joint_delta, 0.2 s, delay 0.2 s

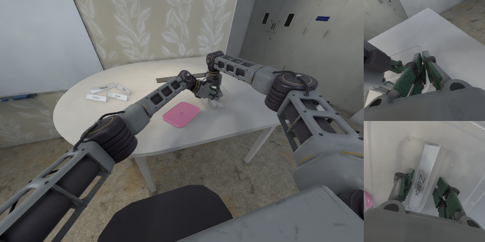R joints 95 37 -97 49 -90 91 18, 739 -423 32, -2 -11 -99, -10 -99 11, 57. L joints 81 -21 -72 30 -63 53 -67, 630 -389 99, -6 -88 -48, -99 11 -9, 5. Torso joints 294. Camera 108 -27 465, 70 -20 -68, -28 -96 0

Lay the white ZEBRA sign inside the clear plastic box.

R560483513468502569480500 L499501501501501500498495
